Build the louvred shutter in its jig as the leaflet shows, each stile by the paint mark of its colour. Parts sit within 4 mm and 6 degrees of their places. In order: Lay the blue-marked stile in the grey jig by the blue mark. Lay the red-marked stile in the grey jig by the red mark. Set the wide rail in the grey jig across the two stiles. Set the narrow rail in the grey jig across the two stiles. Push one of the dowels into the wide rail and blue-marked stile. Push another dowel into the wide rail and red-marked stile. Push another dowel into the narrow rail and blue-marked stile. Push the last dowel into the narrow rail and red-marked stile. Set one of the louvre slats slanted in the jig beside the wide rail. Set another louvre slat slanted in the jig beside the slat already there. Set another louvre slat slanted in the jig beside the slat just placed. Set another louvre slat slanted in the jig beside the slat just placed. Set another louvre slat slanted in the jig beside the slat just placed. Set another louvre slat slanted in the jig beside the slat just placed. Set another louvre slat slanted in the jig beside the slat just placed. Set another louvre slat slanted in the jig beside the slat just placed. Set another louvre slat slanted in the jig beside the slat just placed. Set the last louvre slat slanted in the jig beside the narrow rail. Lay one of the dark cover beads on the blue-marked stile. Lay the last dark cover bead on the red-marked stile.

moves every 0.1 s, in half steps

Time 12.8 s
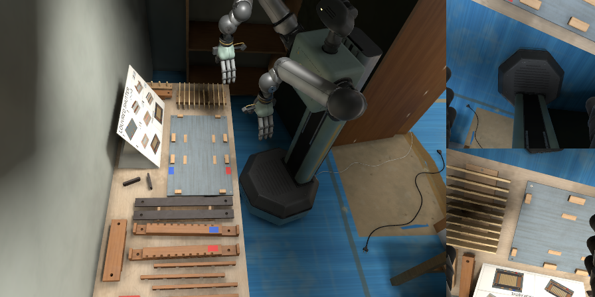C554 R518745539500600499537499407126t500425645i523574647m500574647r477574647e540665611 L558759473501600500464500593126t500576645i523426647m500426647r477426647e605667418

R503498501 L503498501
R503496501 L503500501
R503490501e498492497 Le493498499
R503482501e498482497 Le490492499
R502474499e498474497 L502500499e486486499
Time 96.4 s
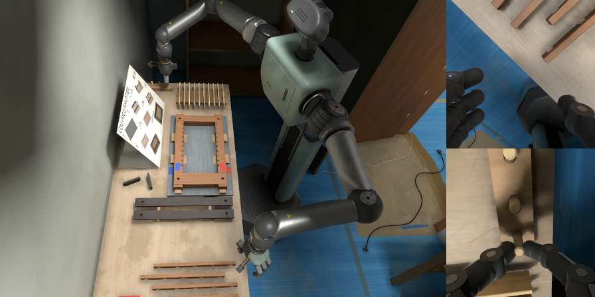C554 R444810585499600507494493600004t500487644i523596635m500509646r477595636e503703609 L547790337500600501430500571072t500546645i523456647m500456646r477456647e616699350

R502454492i500493505r500493505
R504444482
R509442458
R513448433i500497502
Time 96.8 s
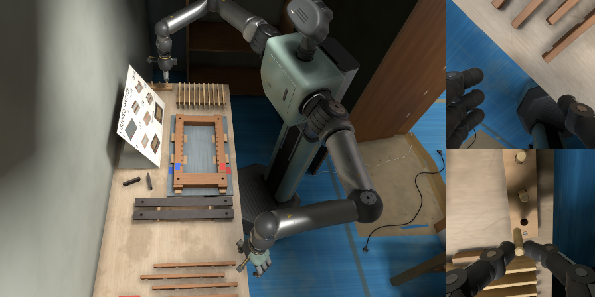C554 R445799580499600507494493600004t500487644i523589640m500509646r477589640e504701610 L547790337500600501430500571072t500546645i523456647m500456646r477456647e616699350

R517458408
R521470390
R525480381
R525486381498500501500
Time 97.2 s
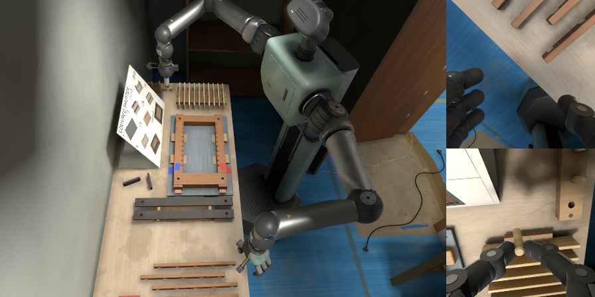C554 R449792558499600507494493600004t500487644i523587641m500509646r477588640e497698603 L547790337500600501429500571072t500546645i523456647m500456646r477456647e616699349

R524488379e448474431
R525490376e445464418
R524490379e448472415
R526494378e450484406
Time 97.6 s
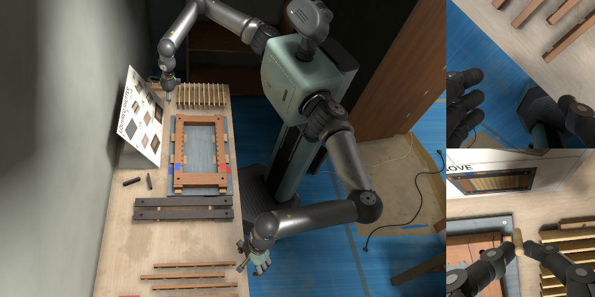C554 R454790531498600507494493600004t500487644i523587641m500509646r477588640e486692587 L547790337500600501429500571072t500546645i523456647m500456646r477456647e616699350

R525496381498500501500e457480402
R524496379e463474392
R524494379e468484385
R524496379e476492390
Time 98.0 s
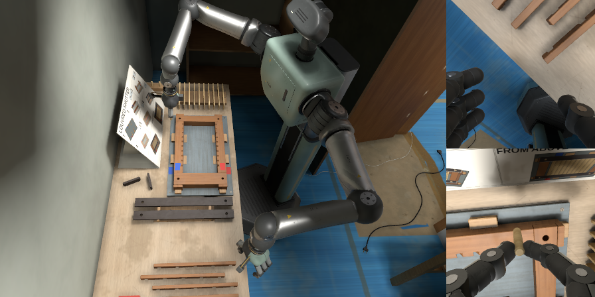C554 R460789504498600507494493600004t500487644i523587641m500509646r477588640e478687564 L547790336500600501430500571072t500546645i523456647m500456646r477456647e616699350

R524500382
R524500382498500501500
R525500381e500494381
R525502381e511488375
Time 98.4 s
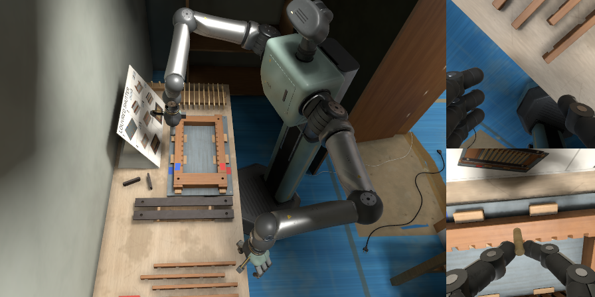C554 R465790477498600506494494600004t500487644i523587641m500509646r477588640e476687539 L547790336500600501429500571072t500546645i523456647m500456646r477456647e616699350

R524504379e517504378
R524506379498500501500e524518382
R524510382e532524384
R523514384e542524385
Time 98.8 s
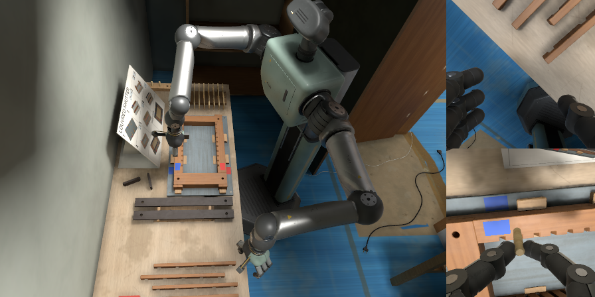C554 R470791450498600506494494600004t500487644i523587641m500509646r477588640e481689513 L547790336500600501429500571072t500546645i523456647m500456646r477456647e617699350

R522522399498500501500
R517526415
R513526445
R509522467
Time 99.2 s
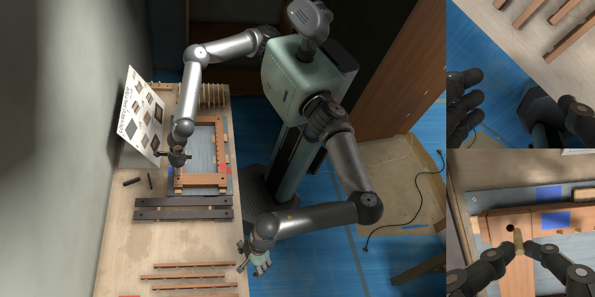C554 R474797431498600506494494600004t500487644i523587641m500509646r477588640e490695495 L547790336500600501429500571072t500546645i523456647m500456646r477456647e617700350

R503514489
R500504500499500503500
R500498504
hold
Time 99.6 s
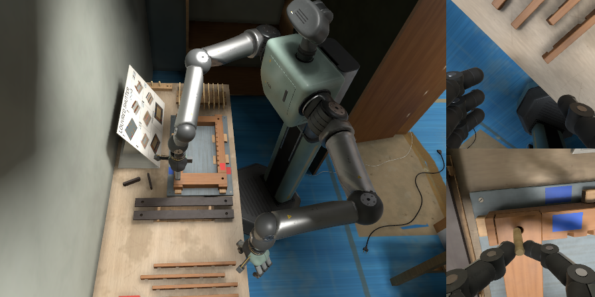C554 R474799430497600506494494600004t500487644i523587641m500509646r477588640e491697492 L547790336500600501430500571072t500546645i523456647m500456646r477456647e616700350

hold
R502500503501498497500
R501502506502496495500
R501506506
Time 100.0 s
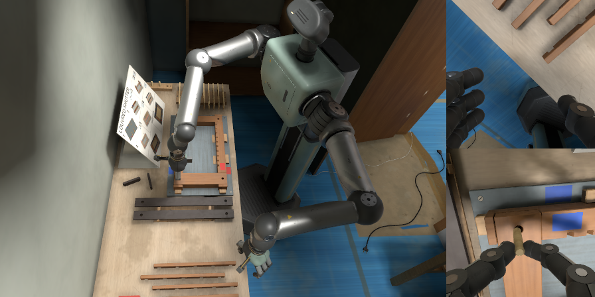C554 R474799430499600506493493600004t500487644i523587641m500509646r477588640e491697492 L547790336500600501429500571072t500546645i523456647m500456646r477456647e617700350

R502508503
R502510503
R502510503500500500500
R502508503
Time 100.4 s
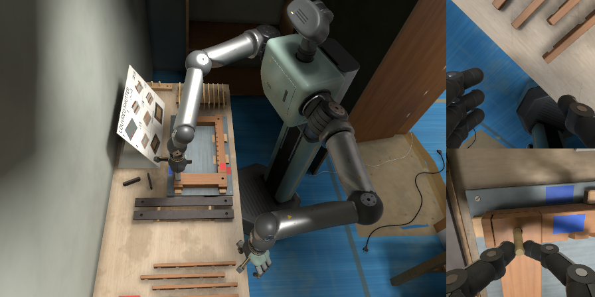C554 R474801430500600507492493599004t500487644i523587641m500509646r477588640e491699492 L547790336500600501430500571072t500546645i523456647m500456646r477456647e616700350

R501508502
R501510502
R504510503
R502508503500500500500
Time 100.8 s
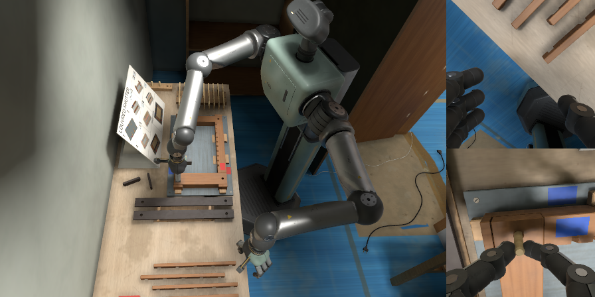C554 R474804430500600507492493599004t500487644i523587641m500509646r477588640e492701491 L547790336500600501430500571072t500546645i523456647m500456646r477456647e616700350

R502508503
R502508503
R501508502
R501508502
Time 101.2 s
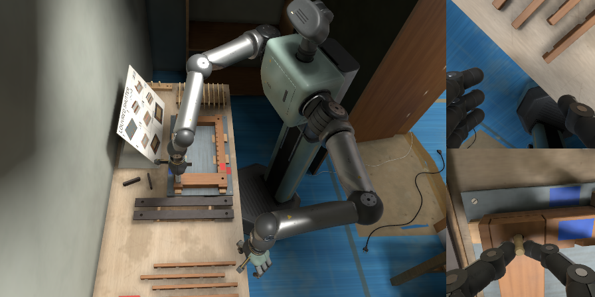C554 R474806430500600507492493599004t500487644i523587641m500509646r477588640e492702490 L547790336500600501429500571072t500546645i523456647m500456646r477456647e617700350

R502508503
R502506503
hold
hold
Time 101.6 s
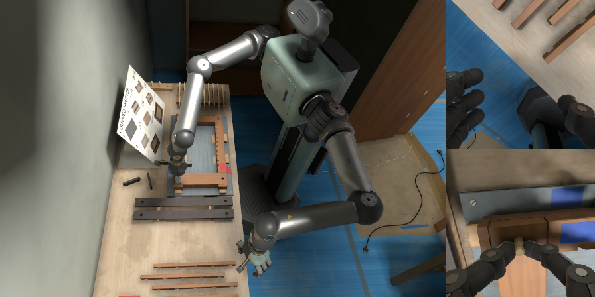C554 R474807430500600507492493599004t500487644i523587641m500509646r477588640e492703490 L547790336500600501430500571072t500546645i523456647m500456646r477456647e616700350

hold
hold
hold
R501498506
hold
